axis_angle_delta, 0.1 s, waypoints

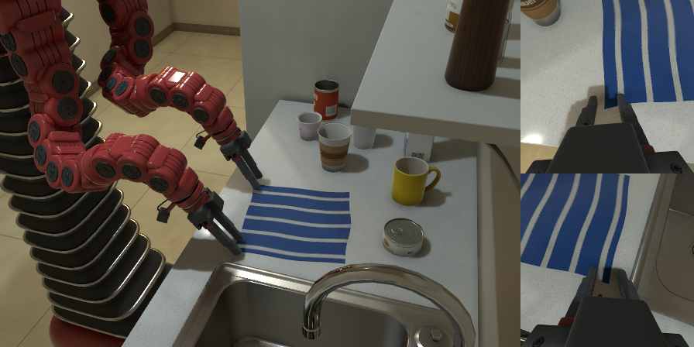R 595 -264 933, 52 15 -84, 26 -97 0, 33. L 561 -33 934, 45 8 -89, 17 -99 0, 32. Camera 931 -994 1703, -28 76 -59, 95 32 -4

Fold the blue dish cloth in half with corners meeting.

right position: 0.0 -0.1 -0.9; rotation: -0.65 -0.76 -0.04 0.6; gripper: 3.3
left position: 0.1 0.0 -0.9; rotation: -0.33 -0.03 0.94 0.3
